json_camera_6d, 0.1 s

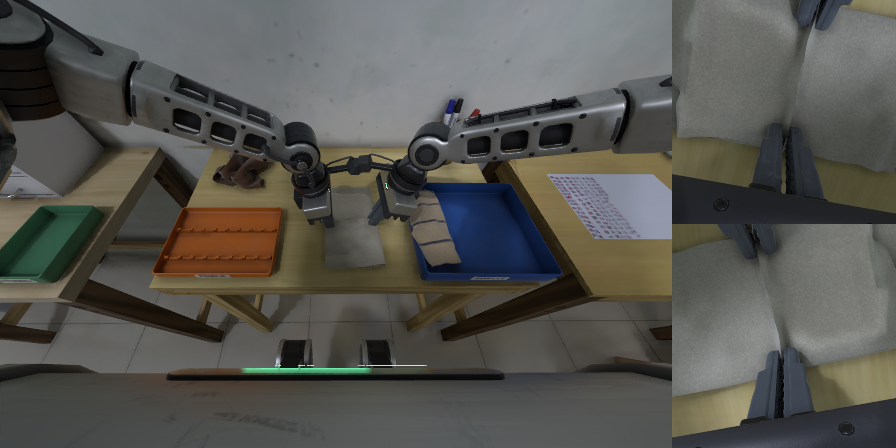R 89 -12 526, -31 55 78, -5 -83 56, 3. L -16 -8 523, 20 53 82, 6 83 -55, 6. Base. Head 0 56. Camera 446, 0 -56 -83
{"right": {"position": [0.089, -0.012, 0.526], "rotation": [-0.949, -0.132, -0.286, -0.053, -0.828, 0.558], "gripper": 0.003}, "left": {"position": [-0.016, -0.008, 0.523], "rotation": [0.977, -0.162, -0.137, 0.060, 0.832, -0.552], "gripper": 0.006}, "base": [0.000, 0.000, 0.000], "head": [-0.001, 0.980]}

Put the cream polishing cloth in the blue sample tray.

{"right": {"position": [0.089, -0.014, 0.521], "rotation": [-0.949, -0.132, -0.285, -0.053, -0.826, 0.560], "gripper": 0.000}, "left": {"position": [-0.016, -0.010, 0.519], "rotation": [0.978, -0.161, -0.136, 0.060, 0.831, -0.553], "gripper": 0.007}, "base": [0.000, 0.000, 0.000], "head": [-0.003, 0.978]}
